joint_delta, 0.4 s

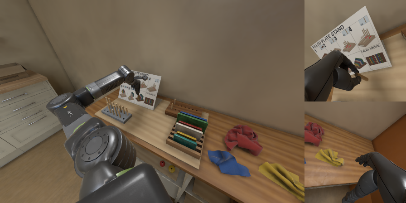R joints 111 49 -92 108 -106 79 -119, 501 -189 313, 0 0 -100, 100 0 0, 96, tips 15 -12 123, 21 106 124, 4 106 125, -13 107 122, -28 104 102. L joints 107 114 -95 102 61 -69 39, 275 694 216, 4 4 -100, -65 -76 -6, 0, tips 15 -36 124, 16 -57 126, 7 -45 62, -10 -43 56, -22 -42 51. Torso joints 325. Base. Head 60 36. Camera 44 78 612, 40 70 -59, 86 -51 -2

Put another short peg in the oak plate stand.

L511376460500496499563499t502486495i503515494m500500501r500501500l500500500 B500500500
